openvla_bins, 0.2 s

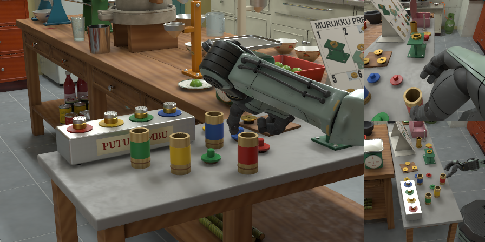R 152 11 1293, -15 60 78, 96 -10 26, 64, tips 20 15 149, 31 98 150, 8 98 150, -14 48 80. Camera 520, -2 -95 -30

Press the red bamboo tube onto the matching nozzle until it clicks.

128 128 128 128 128 128 142 128 128 128 128 128 128 128 128 128 128 128 128
